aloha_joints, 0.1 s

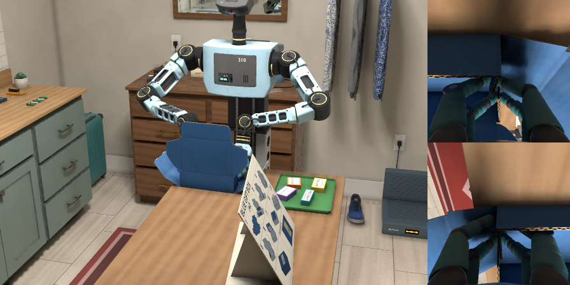R joints 51 31 -74 97 57 -88 -30, 432 -98 885, 0 1 -100, -3 100 1, 19, tips 18 -16 131, 19 20 130, -19 9 130, -19 -4 130. L joints 57 43 -88 113 36 -75 -11, 459 125 900, 41 0 -91, -2 100 0, 0, tips 18 -4 123, 19 -17 128, -19 -7 127, -19 7 127. Torso joints 788. Base. Camera 2437 725 1842, -88 -31 -36, -33 94 -1
[1.001, 0.746, -1.542, 1.980, 0.623, -1.311, -0.197, 0.00, 0.018, -0.004, 0.123, 0.019, -0.017, 0.128, -0.019, -0.007, 0.127, -0.019, 0.007, 0.127, 0.885, 0.548, -1.288, 1.698, 0.994, -1.534, -0.525, 0.17, 0.018, -0.016, 0.131, 0.019, 0.020, 0.130, -0.019, 0.009, 0.130, -0.019, -0.004, 0.130, 0.788, 0.000, 0.000, 0.000]

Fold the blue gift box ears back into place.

[0.984, 0.742, -1.561, 1.993, 0.535, -1.312, -0.148, 0.00, 0.018, -0.026, 0.102, 0.019, 0.005, 0.118, -0.019, 0.009, 0.117, -0.019, -0.009, 0.118, 0.884, 0.548, -1.289, 1.695, 0.995, -1.535, -0.527, 0.23, 0.018, -0.020, 0.131, 0.019, 0.024, 0.130, -0.019, 0.013, 0.130, -0.019, -0.008, 0.130, 0.787, 0.000, 0.000, 0.000]
